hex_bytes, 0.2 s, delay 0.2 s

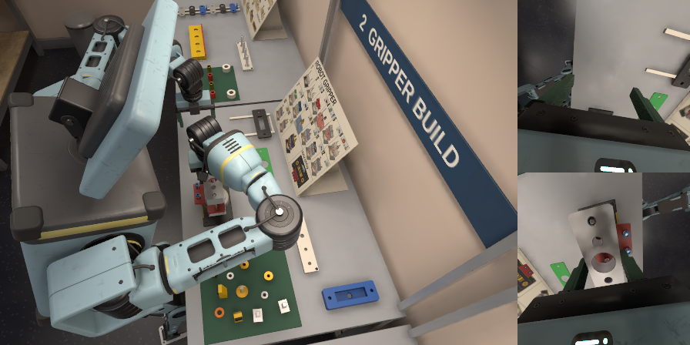R -119 826 554, 0 100 1, -98 0 -18, 56. L -193 842 805, 0 100 0, 99 0 17, 102. Base. Camera 971, 2 82 57, 100 -3 0

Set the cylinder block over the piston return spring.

8037FF8D1800800800955800800800800800800134800800800
